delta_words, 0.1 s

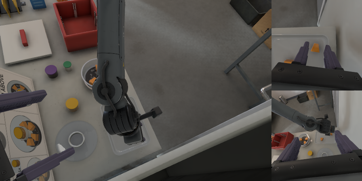R -90 304 82, 65 55 52, 53 17 -83, 94. L 114 627 158, 40 91 8, 19 0 -98, 42. Camera 1497, 14 88 45, 99 -16 0

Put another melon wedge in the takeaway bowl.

R right 0 L down 3 tipaway 0
